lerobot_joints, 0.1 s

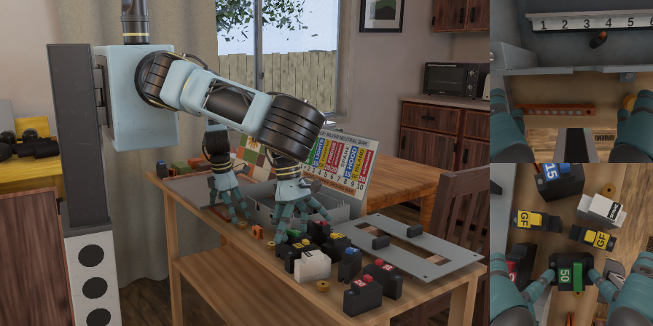R joints 65 63 -95 127 -126 87 52, 355 -260 63, 8 -24 -97, -95 -31 0, 112, tips 19 -92 115, 19 92 115, -19 34 131, -19 -34 131. L joints 81 22 -122 121 -126 69 26, 298 55 16, 14 2 -99, 8 -100 -1, 112, tips 19 92 115, 19 -92 115, -19 -81 124, -19 78 125. Torso joints 746. Base. Camera -147 -1078 497, 39 88 -26, 91 -41 -2
{"right_j1.pos": 64.6, "right_j2.pos": 63.0, "right_j3.pos": -95.0, "right_j4.pos": 127.5, "right_j5.pos": -126.2, "right_j6.pos": 87.3, "right_j7.pos": 52.0, "right_grip.pos": 100, "right_thumb_x.pos": 18.5, "right_thumb_y.pos": -91.9, "right_thumb_z.pos": 115.2, "right_index_x.pos": 18.6, "right_index_y.pos": 92.3, "right_index_z.pos": 115.2, "right_middle_x.pos": -18.6, "right_middle_y.pos": 33.5, "right_middle_z.pos": 130.8, "right_ring_x.pos": -18.6, "right_ring_y.pos": -33.7, "right_ring_z.pos": 130.8, "left_j1.pos": 80.5, "left_j2.pos": 22.0, "left_j3.pos": -122.1, "left_j4.pos": 121.4, "left_j5.pos": -125.9, "left_j6.pos": 69.5, "left_j7.pos": 26.0, "left_grip.pos": 100, "left_thumb_x.pos": 18.6, "left_thumb_y.pos": 92.1, "left_thumb_z.pos": 115.2, "left_index_x.pos": 18.6, "left_index_y.pos": -91.8, "left_index_z.pos": 115.1, "left_middle_x.pos": -18.6, "left_middle_y.pos": -80.5, "left_middle_z.pos": 124.3, "left_ring_x.pos": -18.6, "left_ring_y.pos": 78.3, "left_ring_z.pos": 125.3, "t1.pos": 746.1, "forward.pos": 0.0, "left.pos": 0.0, "turn_left.pos": 0.0}

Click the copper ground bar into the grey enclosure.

{"right_j1.pos": 64.7, "right_j2.pos": 63.0, "right_j3.pos": -95.0, "right_j4.pos": 127.5, "right_j5.pos": -126.1, "right_j6.pos": 87.4, "right_j7.pos": 52.0, "right_grip.pos": 100, "right_thumb_x.pos": 18.5, "right_thumb_y.pos": -91.9, "right_thumb_z.pos": 114.6, "right_index_x.pos": 18.6, "right_index_y.pos": 91.6, "right_index_z.pos": 115.2, "right_middle_x.pos": -18.6, "right_middle_y.pos": 33.9, "right_middle_z.pos": 130.9, "right_ring_x.pos": -18.6, "right_ring_y.pos": -34.5, "right_ring_z.pos": 130.6, "left_j1.pos": 81.3, "left_j2.pos": 23.1, "left_j3.pos": -122.0, "left_j4.pos": 122.9, "left_j5.pos": -125.9, "left_j6.pos": 69.5, "left_j7.pos": 26.1, "left_grip.pos": 100, "left_thumb_x.pos": 18.6, "left_thumb_y.pos": 92.1, "left_thumb_z.pos": 115.2, "left_index_x.pos": 18.6, "left_index_y.pos": -92.1, "left_index_z.pos": 114.9, "left_middle_x.pos": -18.6, "left_middle_y.pos": -72.8, "left_middle_z.pos": 129.0, "left_ring_x.pos": -18.6, "left_ring_y.pos": 78.8, "left_ring_z.pos": 125.0, "t1.pos": 746.0, "forward.pos": 0.0, "left.pos": 0.0, "turn_left.pos": 0.0}
